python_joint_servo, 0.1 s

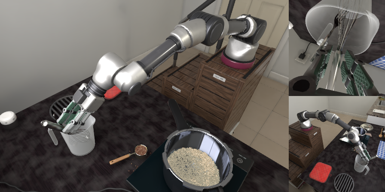R joints 96 70 38 -14 27 8, 63 -1033 174, -19 -71 -68, 98 -12 -15, 32. Camera 549 -1190 704, -50 56 -66, 73 69 2
arm.servo_j([1.678, 1.214, 0.656, -0.251, 0.465, 0.132])
arm.gripper.move(0.032)

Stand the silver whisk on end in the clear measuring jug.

arm.servo_j([1.677, 1.191, 0.694, -0.261, 0.449, 0.143])
